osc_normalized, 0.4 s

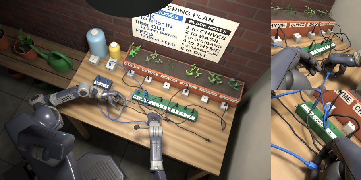R 543 -14 877, -4 7 -100, 67 74 3, 2, tips 18 34 106, 19 57 107, 6 44 64, -10 41 58, -22 41 52. L 441 131 1018, 4 -86 -52, -100 -5 2, 28, tips 15 -25 124, 24 -68 125, 7 -68 125, -10 -40 66, -22 -39 60. Base. Camera 202 -350 2372, 25 34 -91, 79 -61 -2

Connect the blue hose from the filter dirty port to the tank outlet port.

[-0.147, 0.123, 0.259, 0.283, 0.151, -0.277, 1.00, 0.001, 0.007, 0.001, 0.000, 0.000, 0.000, 0.000, 0.000, 0.000, -0.002, 0.008, -0.005, -0.002, 0.006, -0.005, 0.000, -0.059, -0.017, 0.000, 0.000, 0.000, 0.42, 0.000, 0.000, 0.000, 0.000, 0.000, 0.000, 0.000, 0.000, 0.000, 0.000, 0.000, 0.000, 0.000, 0.000, 0.000, 0.000, 0.000, 0.000]
